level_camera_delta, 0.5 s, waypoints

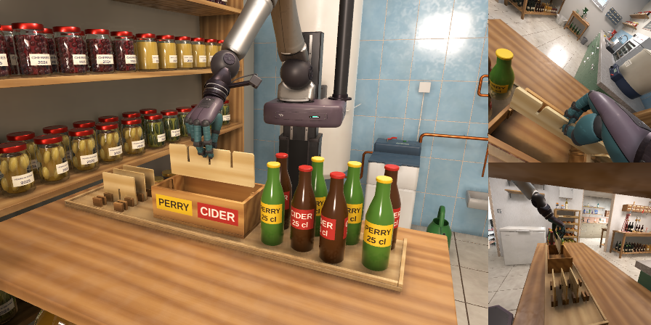R -87 223 847, 0 100 -1, -44 -1 -90, 0, tips 15 39 124, 24 53 126, 6 54 125, -10 43 56, -22 42 51. Camera 410, 0 28 96, 100 0 0

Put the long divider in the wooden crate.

R497511502493500503500t502515495i498493497m500494497r500500500l500500500
